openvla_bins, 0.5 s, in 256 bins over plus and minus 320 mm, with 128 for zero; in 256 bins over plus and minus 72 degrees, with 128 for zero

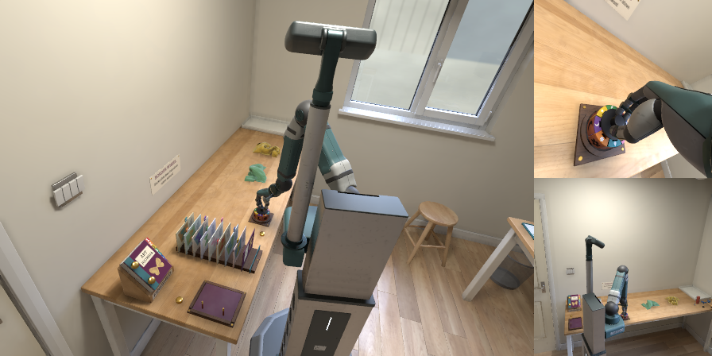R -25 150 1439, -9 84 53, -62 -46 63, 20, tips 15 28 124, 22 63 125, 4 62 125. Base. Camera 967, 9 -84 -53

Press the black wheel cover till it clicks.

128 128 128 128 128 128 38 128 130 128 128 127 128 128 127 128 128 128 128
